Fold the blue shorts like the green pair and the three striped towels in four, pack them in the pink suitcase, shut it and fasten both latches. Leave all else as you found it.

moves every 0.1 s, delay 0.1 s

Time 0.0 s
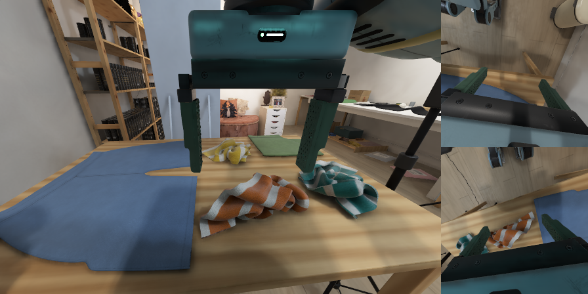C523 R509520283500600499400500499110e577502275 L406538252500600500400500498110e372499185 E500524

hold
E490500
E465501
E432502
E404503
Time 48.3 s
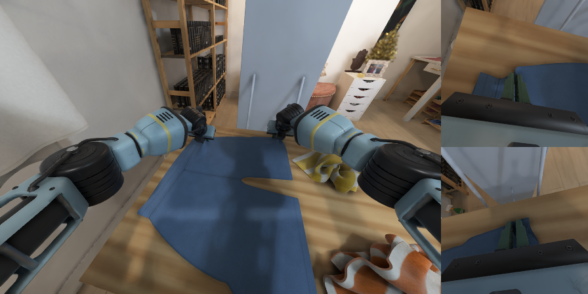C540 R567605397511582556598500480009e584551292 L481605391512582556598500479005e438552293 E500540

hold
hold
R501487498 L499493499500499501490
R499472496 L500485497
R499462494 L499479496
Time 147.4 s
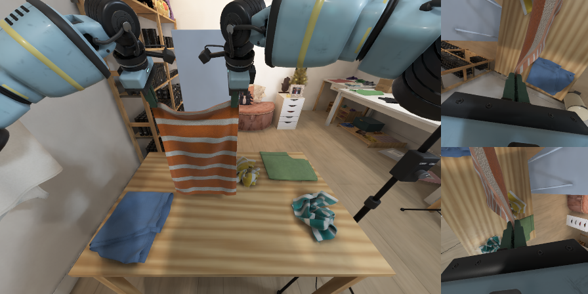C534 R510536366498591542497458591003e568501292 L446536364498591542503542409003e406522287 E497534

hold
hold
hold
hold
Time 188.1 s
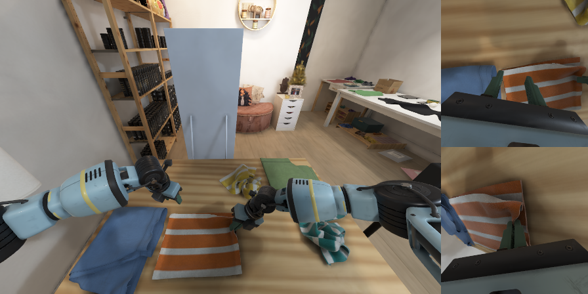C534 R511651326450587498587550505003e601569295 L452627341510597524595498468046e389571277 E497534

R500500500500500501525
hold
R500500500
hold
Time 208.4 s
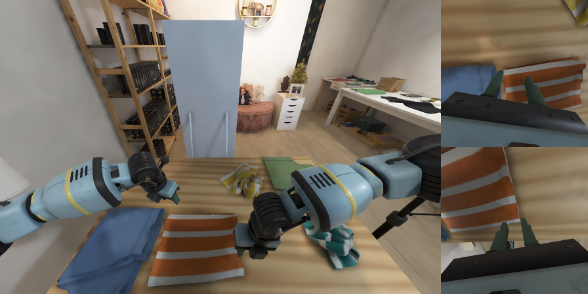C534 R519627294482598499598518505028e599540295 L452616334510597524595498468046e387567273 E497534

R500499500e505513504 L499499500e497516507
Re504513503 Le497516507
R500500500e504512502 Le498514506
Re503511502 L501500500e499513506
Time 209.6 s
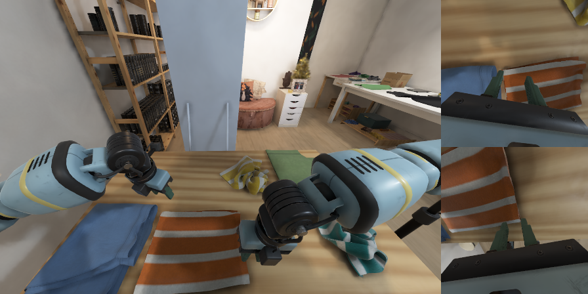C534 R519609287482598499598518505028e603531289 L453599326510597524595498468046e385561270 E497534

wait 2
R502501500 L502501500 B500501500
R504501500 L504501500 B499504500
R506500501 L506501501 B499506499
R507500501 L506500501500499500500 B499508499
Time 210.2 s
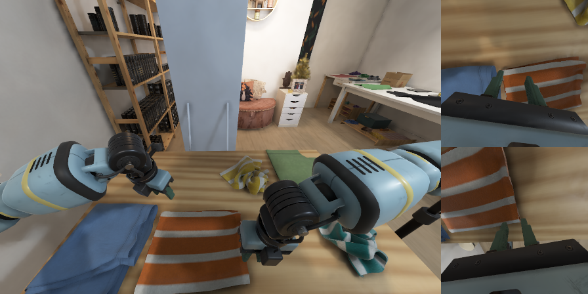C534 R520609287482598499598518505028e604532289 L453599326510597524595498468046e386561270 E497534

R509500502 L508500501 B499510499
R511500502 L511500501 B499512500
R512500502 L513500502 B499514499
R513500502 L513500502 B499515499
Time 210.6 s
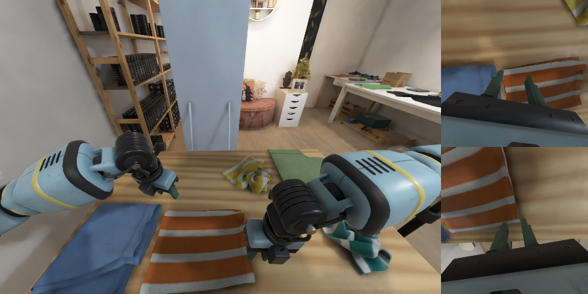C534 R524609287482598499598518505028e608532287 L457599327510597524595498469046e389561273 E497534

R514500502500499499500 L514501502 B498515499
R515500502 L514500502 B498515499
R515501502 L515500501 B499516499
R515501503 L514500502 B499516499
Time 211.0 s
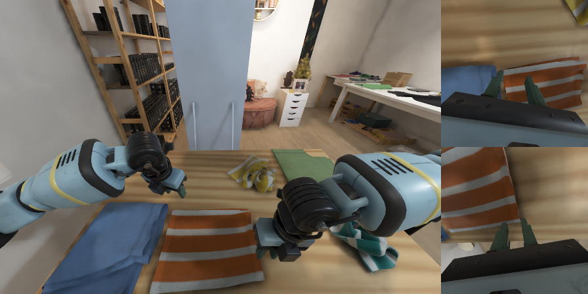C534 R530609289483598499598517506028e614532283 L463599328510597524595498469046e393561276 E497534

R514500503 L513501502 B499515499
R513500502 L513500502 B498514499
R512500502 L512499501 B498512499
R510500502 L510500501500499500500 B499511499
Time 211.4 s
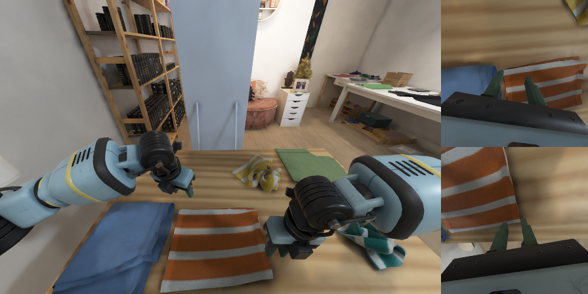C534 R536609290483599499598517506028e620533278 L469599329510597524595498469046e398562279 E497534

R509500502 L509500501 B499509499
R506500502 L507501502 B499507499
R505500501 L505500501 B500505500
R503500500 B500503500
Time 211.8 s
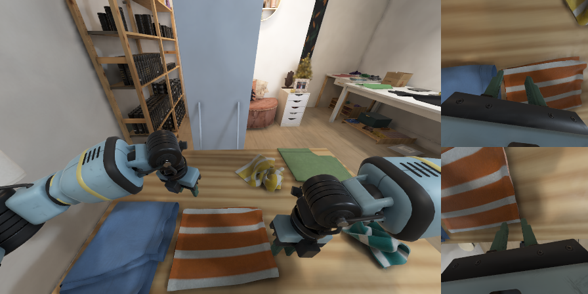C534 R540609290483599499598517506028e623534275 L473599329510597523595498469046e402562281 E497535

L501500501
hold
hold
hold
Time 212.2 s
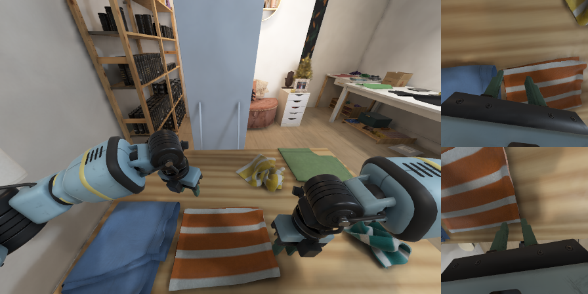C534 R541609291483599499598517506028e623534275 L473599329510597524595498469046e402562281 E497534

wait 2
R499500499 L499500500 B500499500
R497500499 L496500499 B501497500
R494500498 L494500498 B502494500
R492500498 L493500498 B502491500
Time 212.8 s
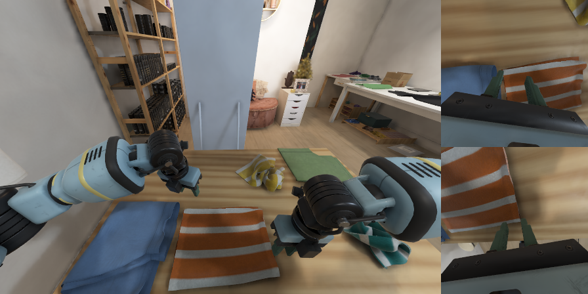C534 R540609290483599499598517506028e623534276 L473599329510597524595498469046e402562281 E497534

R490500497 L491500497 B502489501
R489500496 L489500496 B503488501
R487500495 L487500496 B503487501
R486501496 L486501497 B504486500
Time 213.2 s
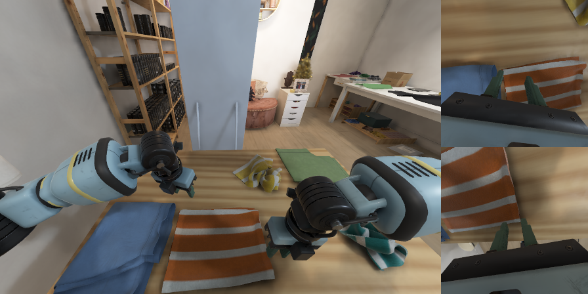C534 R536609289483599499598517506028e619534279 L469599328510597524595498469046e398562279 E497534

R486501496 L486501496 B504485500
R487500496 L487500496 B504485500
R487499496 L487500496 B503486501
R487500496e486496509 L487500496 B503487501
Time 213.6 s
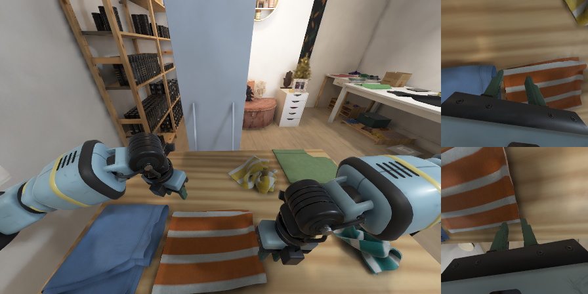C534 R529609287483599499598517506028e613534284 L462599326510597524595498469046e392562275 E497534

R488500496 L488500496 B503488501
R491500497 L490500497 B503489500
R493500498 L493500498500501500500 B502492500
R495500498 L495500499 B501494500
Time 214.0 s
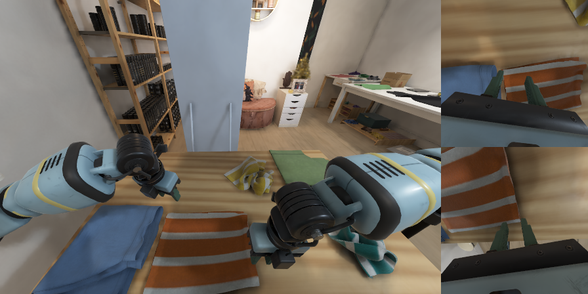C534 R525609285483599499598517506028e608533287 L458599324510597524595498469046e388562272 E497534

L496500499
R498500499
R499500500500501500500
hold
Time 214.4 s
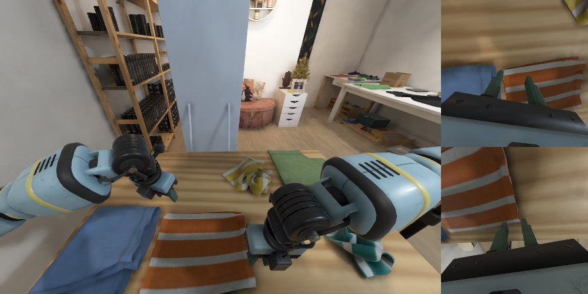C534 R523609285483599499598517505028e607533287 L456599324510597524595498469046e387562272 E497534

hold
L500500500
hold
hold
R499503498500500500522 L520506499498496502504
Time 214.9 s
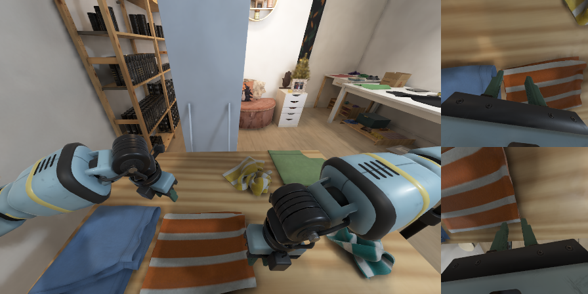C534 R523609285483599499598517505028e607533287 L456599324510597524595498469046e387562272 E497534

R499506496 L540512499496493504500
R499508496500500499500 L550515499495492505500
R499507496 L548515499495491505500
R497507495500500499500 L548515498495491504500
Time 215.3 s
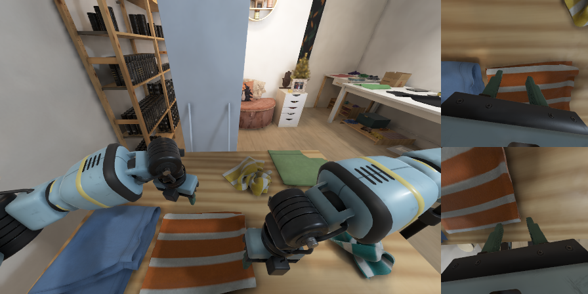C534 R523611283484599500599516505050e606534288 L472604324503598518598501478050e400564280 E497534

R498507495 L548514498495492504500
R499507495500500499500 L549514498495492504500
R498507496 L548515498495491505500
R498507496 L548515498495491504500
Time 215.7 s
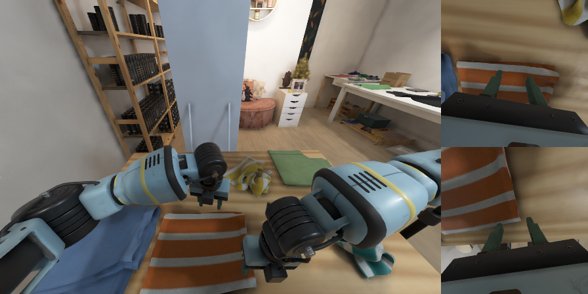C534 R522614281485599500599515505050e604536290 L493610324495599510599506491050e423566288 E497534

R498507495 L548514498495492504500
R498507495500500499500 L548514498496492504500
R499506496 L545513498496492504500
R499504498 L528508499
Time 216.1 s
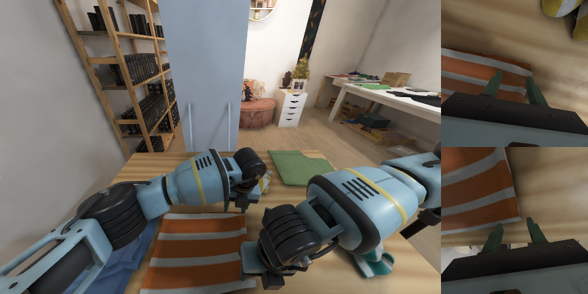C534 R521618279486599500599514505050e602538291 L513617323487599501599513502050e449566288 E497534

hold
L499500501500500500500
hold
hold
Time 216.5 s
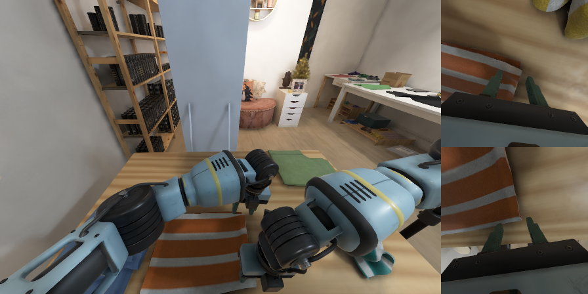C534 R521618279486599500599514505050e601539291 L518618323486599499599514505050e459566287 E497534

hold
hold
R501512502e498504501 L501512501
R502523503 L502523501
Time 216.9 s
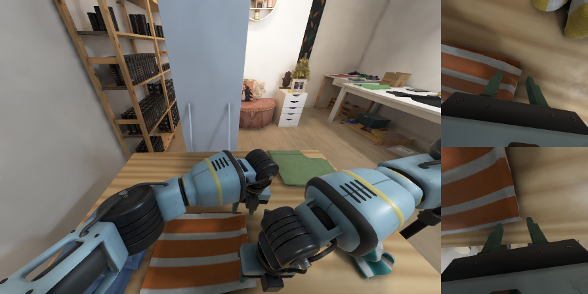C534 R521619279486599500599514505050e601539291 L518618323486599499599514505050e459566287 E497535

R502523503 L502524500
R500516501 L501517500
R500508500 L500508500
hold
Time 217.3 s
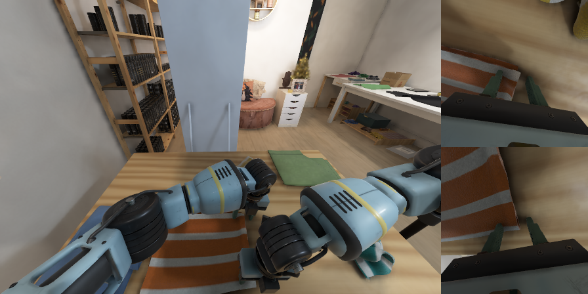C534 R521628280486599500599514505050e600544292 L519628323486599499599514505050e461570285 E497534

R500500500
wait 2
R500501500 L500501500
hold
L500501500
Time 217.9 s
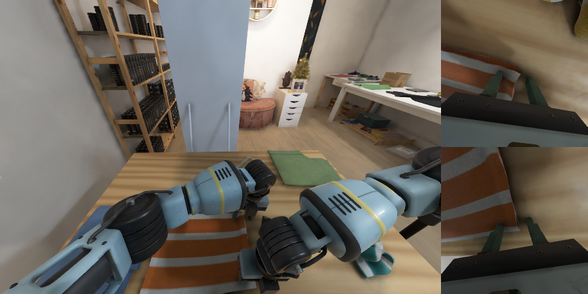C534 R522628280486599500599514505050e600544292 L519628323486599499599514505050e461570285 E497534

hold
hold
R500501500 L500501500
R500502500 L500502500
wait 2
R497502500500500503487 L497502500500500503487
R494501500500500505500 L494502499500500505500
R494502500499500505500 L494502500
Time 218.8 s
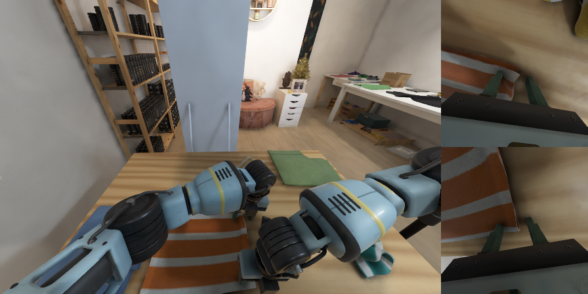C534 R521628280486599500599514505051e601545292 L519628323485599499599515505049e461570285 E497534

L496502500500500502500
L497502501
hold
hold
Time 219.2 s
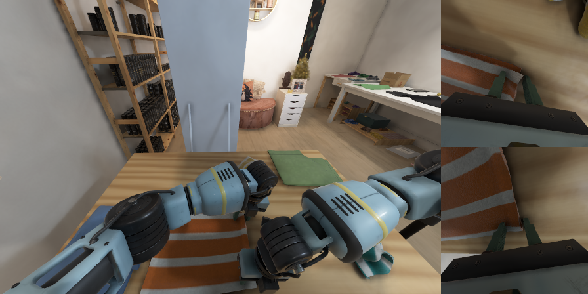C534 R520628280482598499598518504037e601545291 L518628323482598499598518505037e462569285 E497534

hold
R495502500500500505488 L494502501500500505488
R492502500500500508500 L491502500500499508500
R495502500500500506494 L493502500500499507500
R497502500 L496502501500500503497
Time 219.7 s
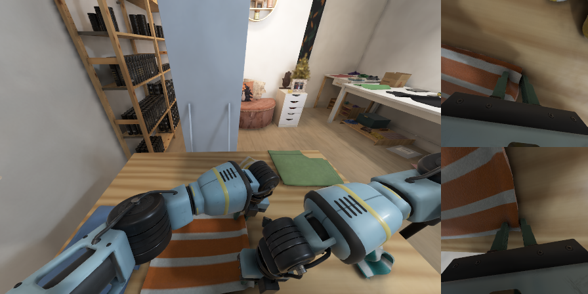C534 R519628280476597499597524504023e604547290 L516628323476597499597524505026e464568285 E497534

hold
hold
hold
hold
R494503500500499498490 L494503501500500498490
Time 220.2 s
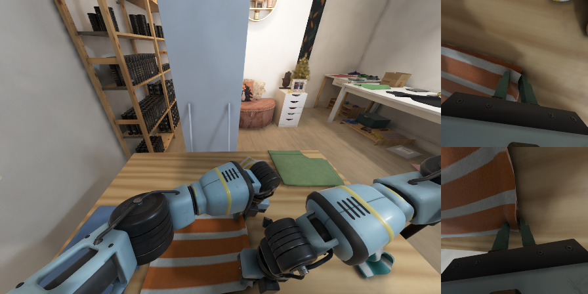C534 R519628280475597500597525504023e604547290 L516628323475597499597525505023e464568285 E497534

R492503500500499496490 L491504501500500496490
R492503500500500497490e485499507 L493503500500500496493
R495503500e493498504 L497502500500500498493
L501503500
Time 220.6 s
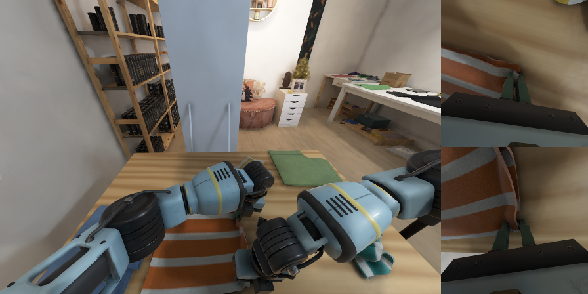C534 R517628280480598500598520505023e600547292 L514628323479598499598521505006e460570286 E497534

R500502500500500501492
R501502500500500500493
R501502500500500500493
hold
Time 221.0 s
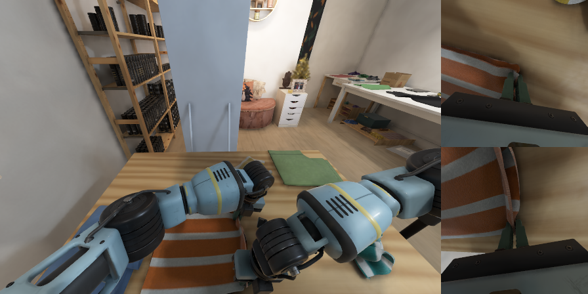C534 R516628280479598500598521505007e599546293 L514628323479598499598521505006e459570286 E497534

hold
R500495501499500497500 L499495500500500498500
R498487501499500495500 L497487500500500496500
R496482501500500494500 L495482500500500494500
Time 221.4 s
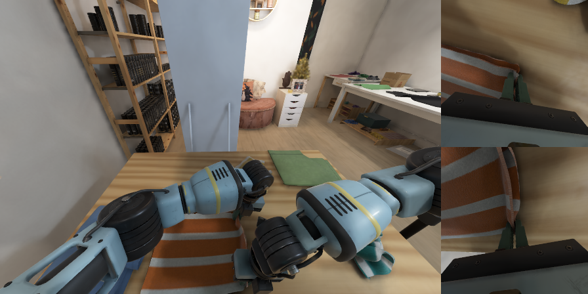C534 R516626280481598499598519505007e599545293 L513626323480598499598520505006e458569286 E497534

R495481500501500494500 L495480500500500494490
R491480499500500496500 L492480500500500496500
R488480500500500497500 L488481499500500497500
R486481500500500497500e480483505 L486481500500500497500e478490505
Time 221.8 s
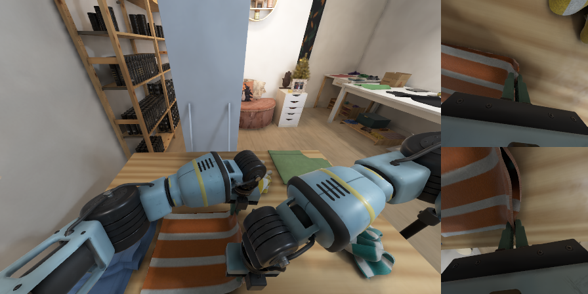C534 R513618280487599500599513504007e593539295 L510618323487599499599513505005e450567288 E497534

R486481500500499496500 L485480500500500497500e477484506
R486480500500500496500 L485480499500500497500e478486504
R485482499500500496500 L485482499499500496500e478492502
R480485500500500496500 L481485500499500495500
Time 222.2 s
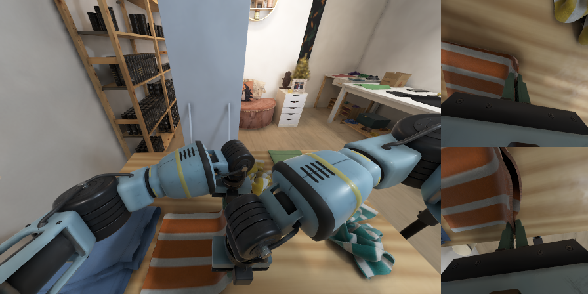C534 R507609279492600500600508505007e584533297 L504609322492600500600508505005e441562290 E497534

R475488500500500494500 L475488500500500494500
R472489500501500494500 L472489499500500494500
R472489499501500494500 L472490499500500494500
R473490499500500494500 L473490499500500494500
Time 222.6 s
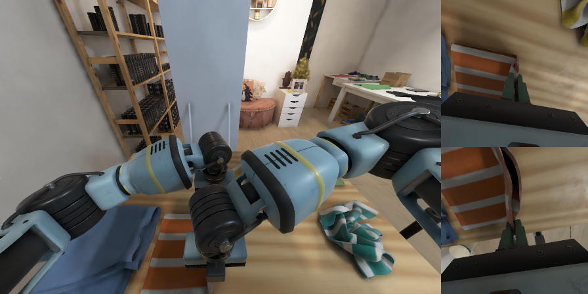C534 R496604279500600500600500505007e570528298 L493604322500600500600500505005e427561289 E497534

R475490500500500494500 L475490499500500494500
R484494500 L484494499
L494498500
R501500500500500500500
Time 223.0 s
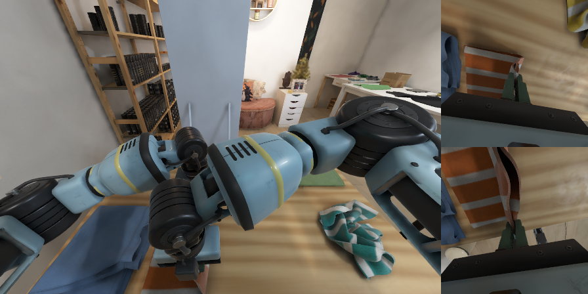C534 R488601278507600500600493505007e557526297 L485601321507600500600493505005e416562287 E497534

L502500500500500499500
hold
hold
hold
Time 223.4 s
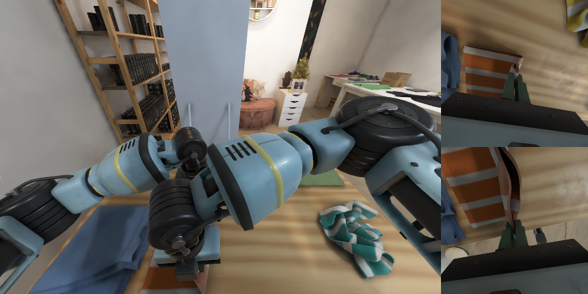C534 R488601278507600500600493505007e557526297 L485601321507600500600493505005e415562286 E497534

hold
hold
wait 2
Re500510502
R500500501e503522504
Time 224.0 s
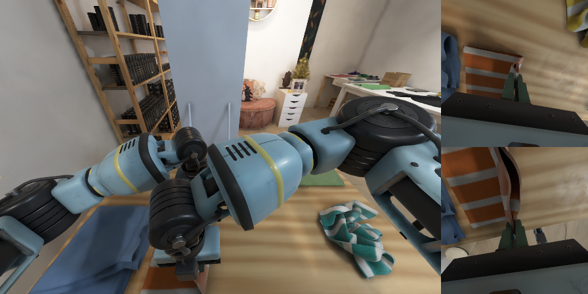C534 R488601278507600500600493505007e557528298 L485601321507600500600493505005e415562286 E497534

Re504529505
Re503531504
Re502534503
R499500500e499534501
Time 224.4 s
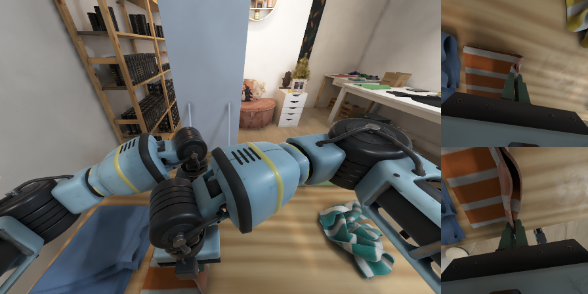C534 R488601278507600500600493505007e559541299 L485601321507600500600493505005e415562286 E497534

R496502500e497530500 L497501500
R487507498501500500500e486521498 L487507500
R479513497e478513497 L478513499
R474514496e475507496 L474514498
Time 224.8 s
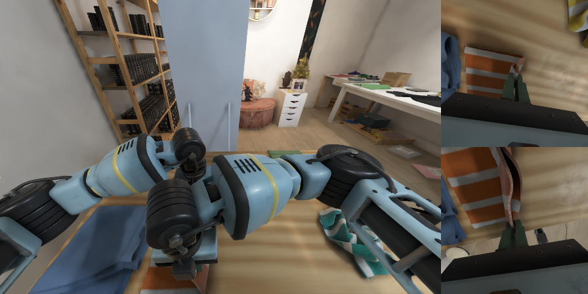C534 R484603278507600501600493505007e553551299 L481603321507600500600493505005e410563285 E497534

R474514497 L474514498
R476514497 L475514498500500501500
R476515497 L476515498
R477516498 L478516499
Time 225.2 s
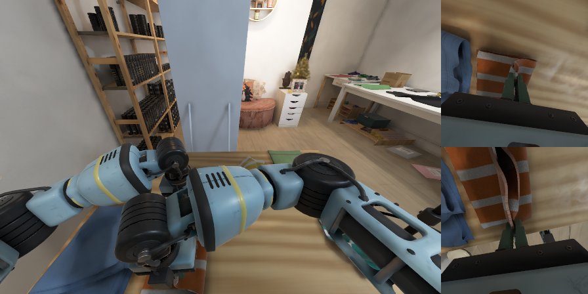C534 R473609277507600501600493505007e543554296 L471609320506600501600494505005e402566280 E497534

R479518499 L479518499499500498500
R481518499500500499500 L481518499
R481518499 L481519499
R480519499500500499500 L480518500501500499500
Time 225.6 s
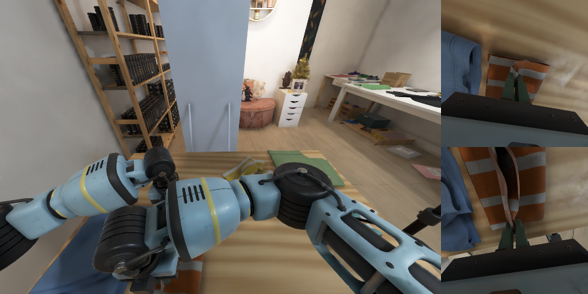C534 R464617276508600501600492505007e535558293 L462616320508600500600492505005e395570275 E497534

R482517500e481514490 L482517499
R490509500 L490509500500500499500
R498502500500500500500
hold
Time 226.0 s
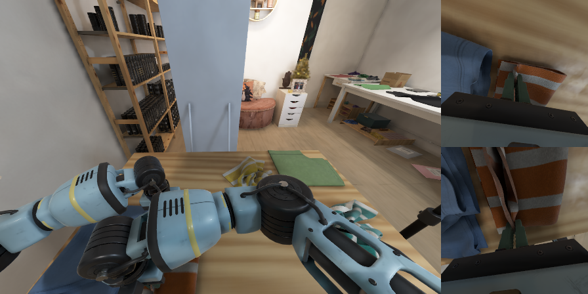C534 R459622276509600500599491505007e530561290 L456622319509600500600491505005e392571272 E497534

R500500500
hold
hold
hold
